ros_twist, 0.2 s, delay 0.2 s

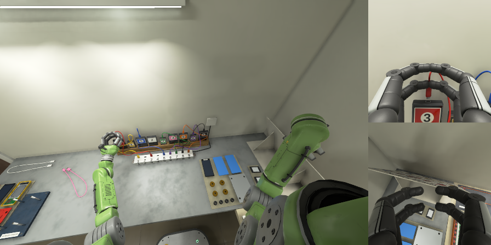R 356 -592 331, 16 -62 -77, -97 -26 0, 20, tips 18 -18 131, 18 18 131, -18 18 131, -18 -18 131. L 692 350 210, 98 -6 21, -7 -100 4, 0, tips 19 5 131, 18 -4 132, -18 -7 130, -18 6 131. Base. Camera 114 -13 804, 71 -11 -69, -15 -99 0

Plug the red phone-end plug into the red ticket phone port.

right_twist: {linear: {x: 0.000, y: 0.000, z: 0.000}, angular: {x: 0.00, y: 0.00, z: 0.00}}
right_gripper: {position: 0.021}
right_thumb: {thumb_x: 0.000, thumb_y: 0.000, thumb_z: 0.000}
right_index: {index_x: 0.000, index_y: 0.000, index_z: 0.000}
right_middle: {middle_x: 0.000, middle_y: 0.000, middle_z: 0.000}
right_ring: {ring_x: 0.000, ring_y: 0.000, ring_z: 0.000}
left_twist: {linear: {x: 0.001, y: -0.005, z: -0.015}, angular: {x: 0.00, y: 0.00, z: 0.00}}
left_gripper: {position: 0.000}
left_thumb: {thumb_x: 0.000, thumb_y: 0.000, thumb_z: 0.000}
left_index: {index_x: 0.000, index_y: 0.010, index_z: -0.004}
left_middle: {middle_x: 0.000, middle_y: 0.005, middle_z: -0.005}
left_ring: {ring_x: 0.000, ring_y: -0.005, ring_z: -0.009}
cmd_vel: {linear: {x: 0.000, y: 0.000}, angular: {z: 0.00}}
